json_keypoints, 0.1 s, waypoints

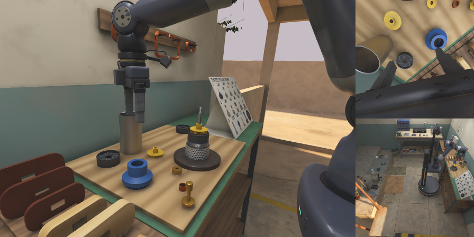R 577 153 168, -1 0 -100, -87 49 1, 84. Base. Camera 237 497 281, 50 -83 -25, -85 -52 4
{"arm": {"points": [578.6, 153.9, 288.2, 622.6, 128.0, 167.7, 531.5, 178.6, 168.6]}, "base": [0.0, 0.0, 0.000]}

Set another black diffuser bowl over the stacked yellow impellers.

{"arm": {"points": [618.9, 170.0, 257.2, 665.1, 147.0, 137.0, 572.0, 193.9, 137.5]}, "base": [0.2, -0.2, 0.001]}
